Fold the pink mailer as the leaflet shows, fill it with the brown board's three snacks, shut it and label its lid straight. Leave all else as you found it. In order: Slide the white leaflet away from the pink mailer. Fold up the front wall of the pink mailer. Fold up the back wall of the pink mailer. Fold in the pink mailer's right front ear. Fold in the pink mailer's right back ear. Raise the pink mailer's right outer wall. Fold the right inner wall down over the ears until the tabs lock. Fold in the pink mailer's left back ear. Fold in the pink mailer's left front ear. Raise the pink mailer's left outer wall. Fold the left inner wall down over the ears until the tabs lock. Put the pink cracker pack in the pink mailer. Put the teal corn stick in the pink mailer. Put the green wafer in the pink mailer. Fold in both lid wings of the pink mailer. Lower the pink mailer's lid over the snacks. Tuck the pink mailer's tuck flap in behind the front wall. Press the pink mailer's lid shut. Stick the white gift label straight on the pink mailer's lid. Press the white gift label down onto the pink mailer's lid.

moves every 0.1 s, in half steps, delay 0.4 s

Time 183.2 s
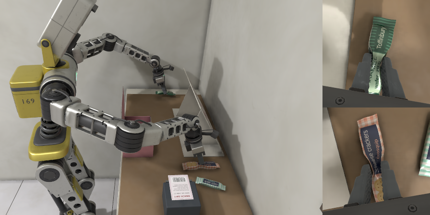C531 R555687451534594503508500400016e483621403 L518688603535594500500500400016e431612603

hold
R500500500
hold
hold
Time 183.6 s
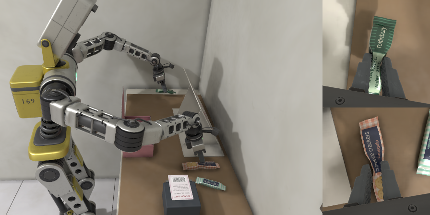C531 R555686451534594503508500400016e483620403 L518686603534594500500500400016e430610603

hold
hold
hold
hold
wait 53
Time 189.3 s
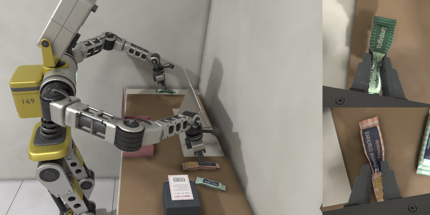C531 R555686451534594503508500400016e483620403 L518686603534594500500500400016e430611603

hold
hold
hold
hold
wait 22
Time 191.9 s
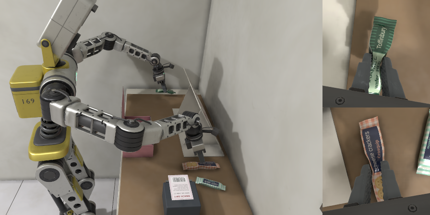C531 R555686451534594503508500400016e483620403 L518686603534594500500500400016e430611603

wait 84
R500500500500500500540
R500500500500500500540
R500500500500500500536
hold
R498504500
R490520497500498500500
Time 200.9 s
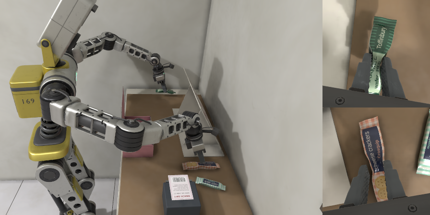C531 R555686451534594503508500400039e483620403 L518686603534594500500500400016e430611603

R488534497
R500538498
R508534500e503510512
R510526501e503506512
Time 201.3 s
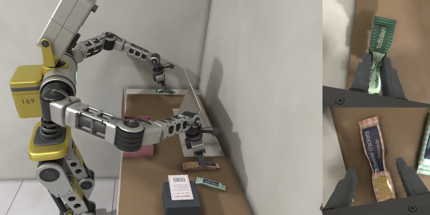C531 R554687451534594503508500400059e483620403 L518686603534594500500500400016e430611603

R506516500
R502508500
hold
hold
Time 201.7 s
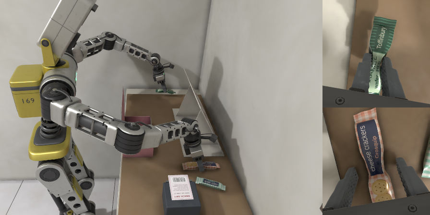C531 R554694450534594503508500400059e483623403 L518686603534594500500500400016e431610603

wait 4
R500500500500498500460
R500500500500498500460
R500500500500500500471
hold
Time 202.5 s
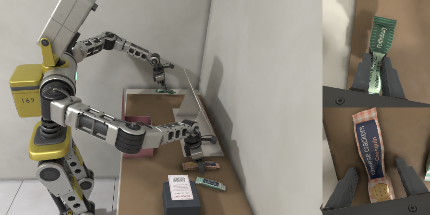C531 R555696450534594503509500400059e483624404 L518686603534594500500500400016e431610603

hold
hold
hold
R500494500
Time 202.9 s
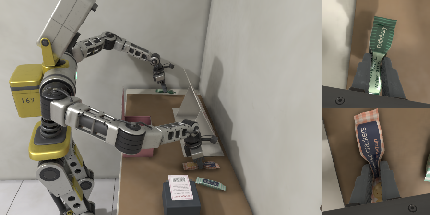C531 R555696450534594503509500400014e483624404 L518686603534594500500500400016e431610603

R500488500
R500478500
R500470500
R500462500
R500458500
R500470500
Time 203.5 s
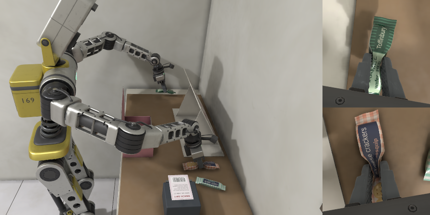C531 R555695450534594503509500400014e483624404 L518686603534594500500500400016e431610603

R500488500
hold
hold
hold
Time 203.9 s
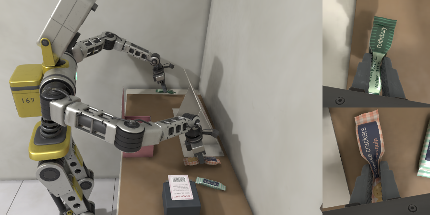C531 R555687450534594503509500400014e482620403 L518686603534594500500500400016e431610603

hold
hold
hold
hold
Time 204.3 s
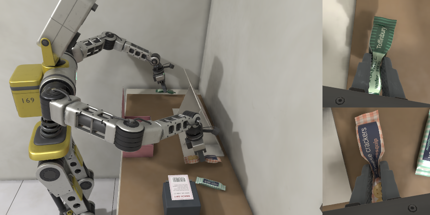C531 R555685450534594503509500400014e482620402 L518686603534594500500500400016e431610603

hold
hold
hold
hold
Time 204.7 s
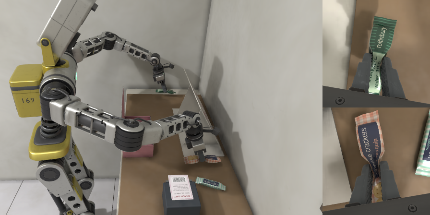C531 R555685450534594503509500400014e482620402 L518686603534594500500500400016e431610603

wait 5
R467478524502520504500
R431456546504542508500
R417446555503556510500e507466516 Le498500500
R415450555501562512500
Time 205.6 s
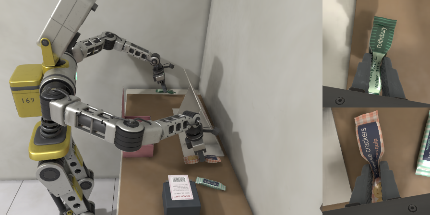C531 R555685450534594503509500400014e482620402 L518686603534594500500500400016e431610603

R413454555499566510500
R411456557500566508500
R407460557498566508500
R407464557496568506500
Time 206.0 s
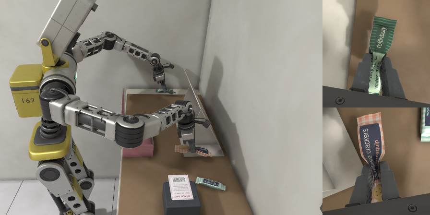C531 R543678458529596497483502401014e483615404 L517686603534594500500500400016e431610603

R407470559494568504500e515480563
R405478559492566502500e512482569
R405492557490566499500e508478573
R407510555490564497500e504480574
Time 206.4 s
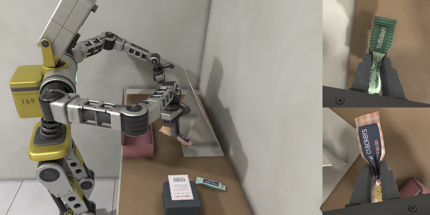C531 R524669470519597485439499421014e486611412 L518686603534594500500500400016e431610603

R415536549490554495500
R432562538492542498500
R461576520496524500500
R488576507
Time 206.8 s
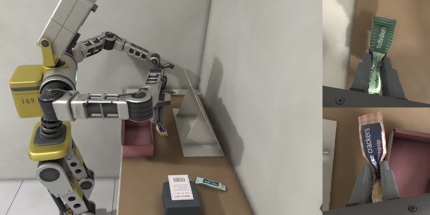C531 R503664483507596473408496461014e489607427 L518686603534594500500500400016e431610603

R498572500
R500566500
R502556500
R502544500
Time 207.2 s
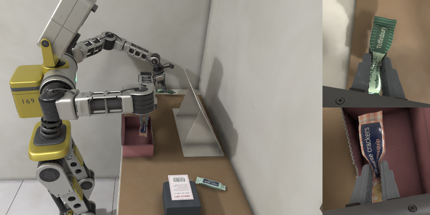C531 R489676491500594466400496491014e490611439 L518686603534594500500500400016e431610603

R500530500
R500518500e500500508
R500508500e500496504
hold
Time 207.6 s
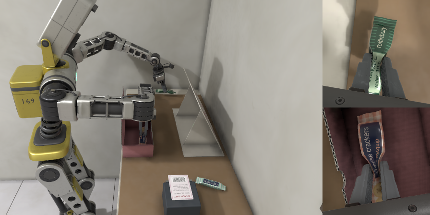C531 R489690492499594466400496491014e490620441 L518686603534594500500500400016e431610603

hold
hold
hold
hold
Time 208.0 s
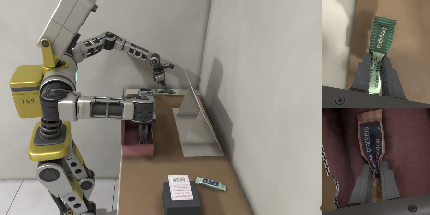C531 R489695492500594466400496491014e489621442 L518686603534594500500500400016e431610603

hold
hold
R500500500500500500531
hold
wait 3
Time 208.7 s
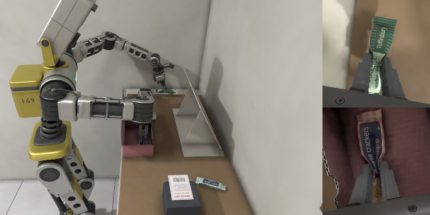C531 R489695492499594466400496491014e489621442 L518686603534594500500500400016e431610603

hold
R500498500
R500488500
R500474500
R500452500
R500432500
R500420500
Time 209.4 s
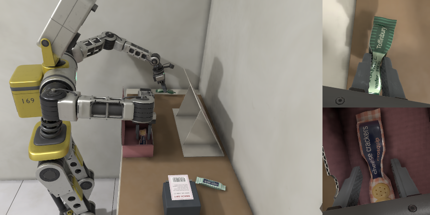C531 R489695492499594466400496491045e489621442 L518686603534594500500500400016e431610603

R502412498500504498500
R513406487501516490500e497442480
R526406471503532482500e490416463
R547422453507546476500e487426441
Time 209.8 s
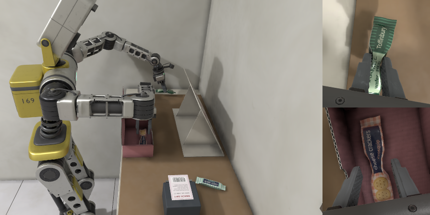C531 R489685492500594466400496491045e490616440 L518686603534594500500500400016e431610603

R564442437510554472500
R574466426512558471500
R576482422512560471500
R578494422514558473500
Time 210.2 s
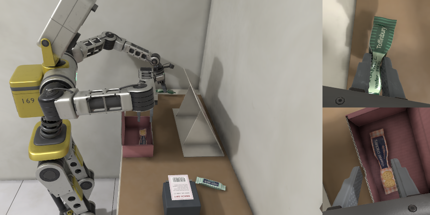C531 R492665489502594467400504504045e489603435 L518686603534594500500500400016e431610603

R582504422516558473500e482506433
R582514422517558475500e481510439
R580518424517558475500e481524441
R578526426519560475500
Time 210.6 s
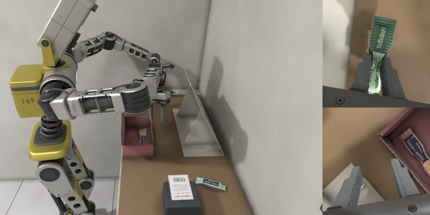C531 R507656473510596473414522546045e486597418 L518686603534594500500500400016e431610603

R578532428519560477500
R578540428521558477500
R578546432523558477500
R576554436525558479500
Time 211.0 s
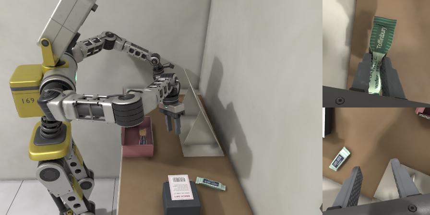C531 R525658456518596479448527581045e482600404 L518686603534594500500500400016e431610603

R571562444525554481500
R565574454521544485500
R554578465515530489500e511536515
R531552484506516494500e509516515
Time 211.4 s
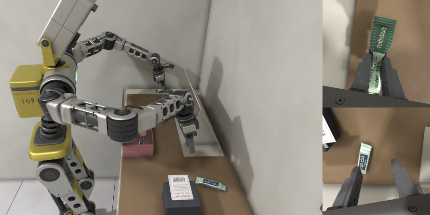C531 R542667440526595485494518598045e479607396 L518686603534594500500500400016e431610603

R510518497502504498500e502508506
Re500502500
hold
hold
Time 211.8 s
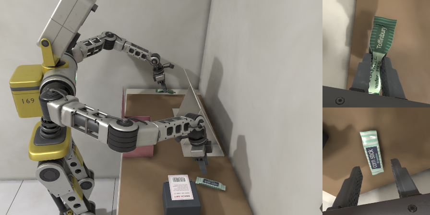C531 R556682429532594489528501596045e479616396 L518686603534594500500500400016e431610603

L500500500
hold
R500500502
R500500504
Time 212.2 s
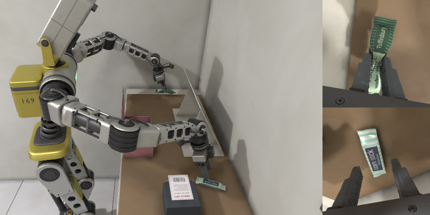C531 R557684428533594490530500595045e480616397 L518686603534594500500500400016e431610603

hold
hold
hold
hold
hold
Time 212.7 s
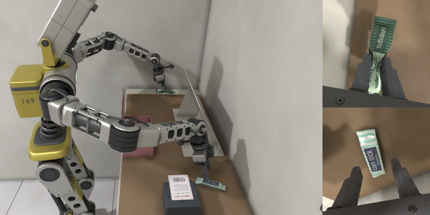C531 R557684429532594490530500595045e480616397 L518686603534594500500500400016e431610603

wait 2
R507514490500500500508
R513526481
R513530485
R510526493
R512530497
R512532497
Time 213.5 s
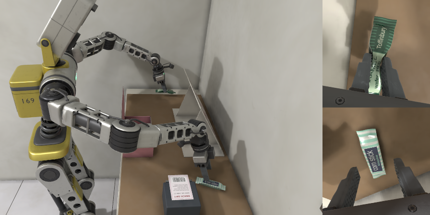C531 R558686428532594489530500595053e480617397 L517686603534594500500500400016e431610603

R510526499
R506516498
R502508500
hold
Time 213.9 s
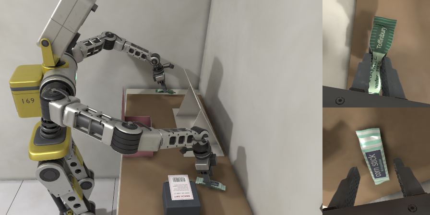C531 R561693426532594490530500595053e481620400 L517686603534594500500500400016e431610603

hold
hold
hold
R500500498
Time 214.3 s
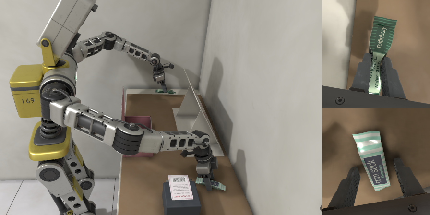C531 R562696426532594490530500595053e482623401 L518686603534594500500500400016e431610603

hold
R500500498
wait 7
R500500500500502500463
hold
hold
R500500500500500500497
hold
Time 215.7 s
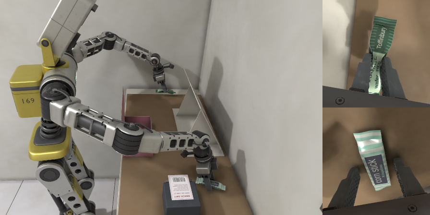C531 R562696425532594490530500595053e482623401 L518686603534594500500500400016e431610603

hold
hold
hold
R500498500
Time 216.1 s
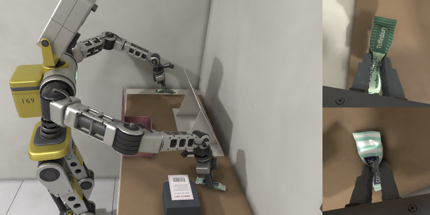C531 R562696425532594489531500595013e482623401 L518686603534594500500500400016e431610603

R500490500500500500503
R500478500
R500458500
R500446500500500500497
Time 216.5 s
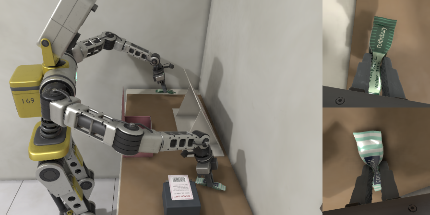C531 R562696425532594489531500595013e482623401 L518686603534594500500500400016e431610603

R500462500e498480494
Re498488498
R500500500
hold
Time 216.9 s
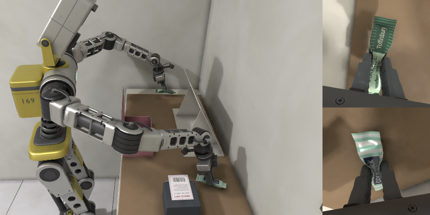C531 R562691425532594489531500595016e481621400 L518686603534594500500500400016e431610603

R500500500
R500500500500500500503
hold
R500500500500500500497
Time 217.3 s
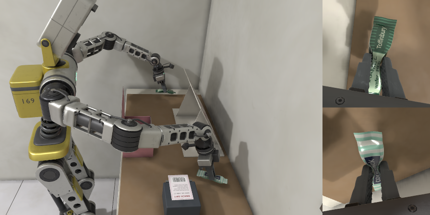C531 R562686425532594489531500595013e481618399 L518686603534594500500500400016e431610603

hold
hold
hold
hold
hold
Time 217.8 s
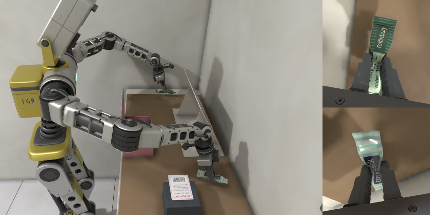C531 R562686425532594489531500595013e481618400 L518686603534594500500500400016e431610603

hold
R474490531498478506500
R447480561497456514500
R438478571497444518500
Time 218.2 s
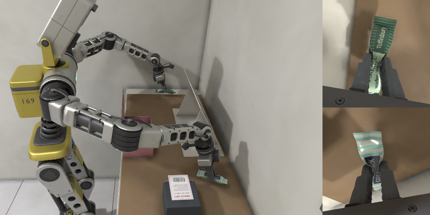C531 R562686425532594489531500595014e481618400 L518686603534594500500500400016e431610603

R440482569497438518500
R442484569499434516500e502486502 Le500500500
R444484571501434516500
R442484571503434514500
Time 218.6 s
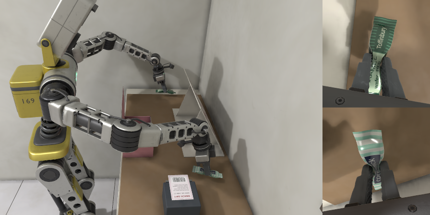C531 R556684432529595493515502599014e480617398 L518686603534594500500500400016e431610603

R442484571505434512500
R444484569507434510500
R444484571510432509500
R444482571512432507500e507496514
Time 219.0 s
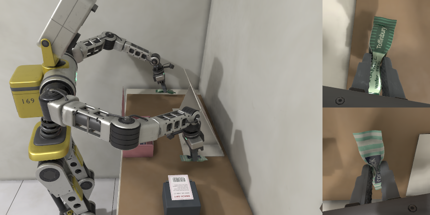C531 R543680447518598504467502594014e480614398 L517686603534594500500500400016e431610603

R444482571512434505500e507494516
R444482571514434503500
R444482571516434501500
R446478571520434499500
